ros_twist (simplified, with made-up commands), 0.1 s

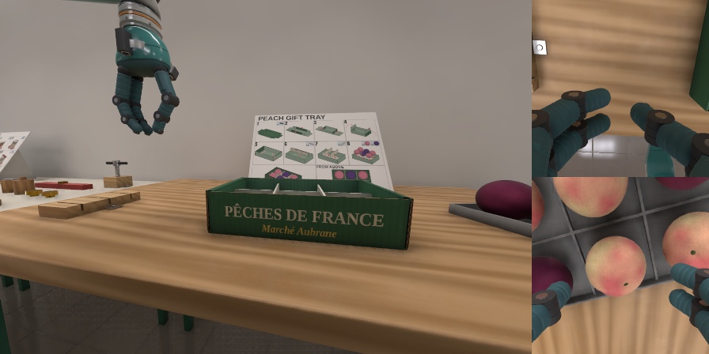R 473 -352 106, -1 1 -100, -100 -3 1, 79, tips 0 -49 146, 12 48 147, -12 48 147. L 453 293 171, 1 0 -100, 1 -100 0, 15, tips 0 17 146, 12 -16 147, -12 -15 147. Base. Camera 179 20 116, 97 21 -12, 21 -98 0

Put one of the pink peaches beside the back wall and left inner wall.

right_twist: {linear: {x: 0.028, y: 0.009, z: -0.122}, angular: {x: 0.00, y: 0.00, z: 0.00}}
right_gripper: {position: 0.080}
right_thumb: {thumb_x: 0.000, thumb_y: 0.000, thumb_z: 0.000}
right_index: {index_x: 0.000, index_y: 0.000, index_z: 0.000}
right_middle: {middle_x: 0.000, middle_y: 0.000, middle_z: 0.000}
left_twist: {linear: {x: 0.000, y: 0.000, z: 0.000}, angular: {x: 0.00, y: 0.00, z: 0.00}}
left_gripper: {position: 0.016}
left_thumb: {thumb_x: 0.000, thumb_y: 0.000, thumb_z: 0.000}
left_index: {index_x: 0.000, index_y: 0.000, index_z: 0.000}
left_middle: {middle_x: 0.000, middle_y: 0.000, middle_z: 0.000}
cmd_vel: {linear: {x: 0.000, y: 0.000}, angular: {z: 0.00}}
